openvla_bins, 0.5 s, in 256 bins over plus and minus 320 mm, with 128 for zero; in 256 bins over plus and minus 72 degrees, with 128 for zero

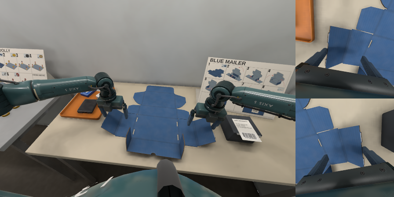R 258 126 550, -5 74 68, 99 14 -7, 106. L -167 88 594, 5 75 66, 99 6 -13, 106. Base. Camera 533, 0 -74 -67

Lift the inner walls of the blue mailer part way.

106 119 125 128 128 128 244 150 124 120 128 128 128 244 128 128 128
